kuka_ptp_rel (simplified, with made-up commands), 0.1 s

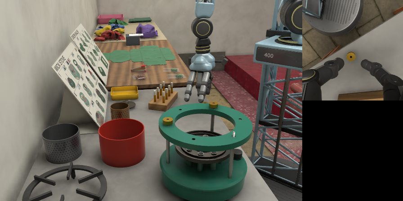R joints 60 30 7 145 -5 10 -63, 280 -273 66, -1 10 -100, 97 24 2, 37, tips 0 -31 175, 30 125 157, 0 29 178, -30 124 157. Torso joints 507. Base. Camera 1301 381 540, -66 -64 -39, -68 73 -3

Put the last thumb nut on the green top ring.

PTP_REL {A1 -0.05, A2 0.66, A3 -0.23, A4 0.04, A5 -0.25, A6 -0.81, A7 -0.10}
GRIP(37.6)
